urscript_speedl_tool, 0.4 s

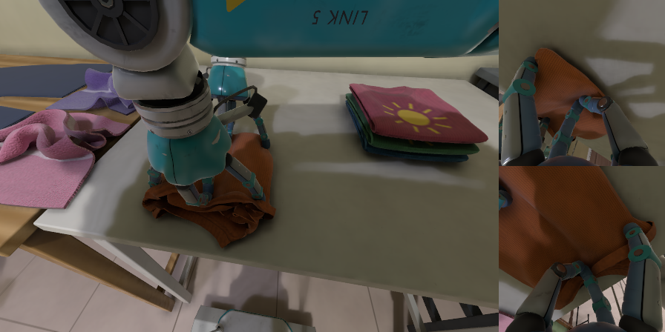R -61 217 159, 1 100 8, -14 8 -99, 0, tips 0 -4 123, 76 0 121, 0 4 123, -76 0 122. L -44 225 290, -7 90 -42, 13 43 89, 0, tips 0 4 123, 76 0 121, 0 -4 123, -77 0 121. Base. Head 9 46. Camera 243, 0 72 70, 100 0 0

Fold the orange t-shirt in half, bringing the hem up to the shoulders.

speedl(in_tool([0.000, 0.035, -0.005, -0.07, -0.01, 0.01]), a=5) # right
rq_move(254) # right
set_thumb([0.000, 0.000, 0.000]) # right
set_index([0.000, 0.000, 0.000]) # right
set_middle([0.000, 0.000, 0.000]) # right
set_ring([0.000, 0.000, 0.000]) # right
speedl(in_tool([0.000, 0.000, 0.000, 0.00, 0.00, 0.00]), a=5) # left
rq_move(255) # left
set_thumb([0.000, 0.000, 0.000]) # left
set_index([0.000, 0.000, 0.000]) # left
set_middle([0.000, 0.000, 0.000]) # left
set_ring([0.000, 0.000, 0.000]) # left
set_base([0.000, 0.000, 0.000])
set_head([0.00, 0.00])
